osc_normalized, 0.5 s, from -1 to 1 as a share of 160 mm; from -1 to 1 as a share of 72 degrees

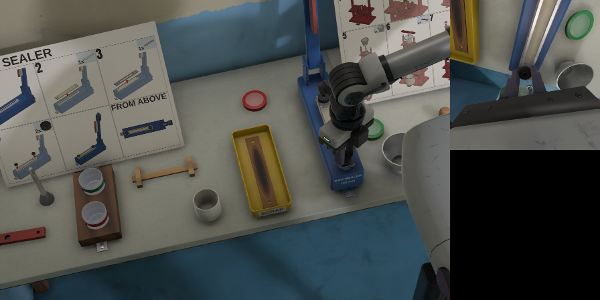R 576 162 94, 1 0 -100, 51 -86 0, 24. Camera -313 453 1384, 60 -3 -80, -19 -98 -10

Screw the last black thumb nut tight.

[-0.001, 0.000, -0.001, 0.001, 0.004, -0.830, 1.00]
